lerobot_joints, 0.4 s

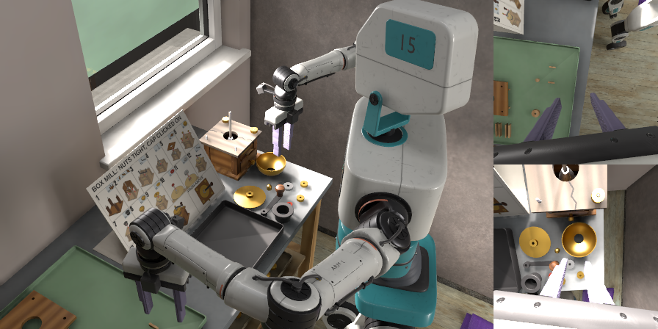R joints 80 77 -80 125 -92 91 78, 353 -325 133, 0 1 -100, -49 -87 0, 38. L joints 124 62 -121 91 -75 90 -67, 470 400 227, 0 0 -100, -100 3 0, 64. Torso joints 377. Base. Camera 137 1009 1215, 18 -74 -65, -97 -24 0
{"right_j1.pos": 79.6, "right_j2.pos": 76.7, "right_j3.pos": -80.4, "right_j4.pos": 125.4, "right_j5.pos": -91.8, "right_j6.pos": 90.7, "right_j7.pos": 77.8, "right_grip.pos": 29, "left_j1.pos": 124.2, "left_j2.pos": 61.8, "left_j3.pos": -121.3, "left_j4.pos": 90.6, "left_j5.pos": -74.5, "left_j6.pos": 89.6, "left_j7.pos": -67.2, "left_grip.pos": 50, "t1.pos": 376.5, "forward.pos": 0.0, "left.pos": 0.0, "turn_left.pos": 0.0}

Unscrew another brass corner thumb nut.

{"right_j1.pos": 84.0, "right_j2.pos": 71.4, "right_j3.pos": -80.4, "right_j4.pos": 104.6, "right_j5.pos": -90.8, "right_j6.pos": 94.4, "right_j7.pos": 102.1, "right_grip.pos": 29, "left_j1.pos": 124.1, "left_j2.pos": 61.8, "left_j3.pos": -121.3, "left_j4.pos": 90.6, "left_j5.pos": -74.5, "left_j6.pos": 89.5, "left_j7.pos": -67.2, "left_grip.pos": 50, "t1.pos": 377.1, "forward.pos": -0.1, "left.pos": 0.0, "turn_left.pos": 0.0}
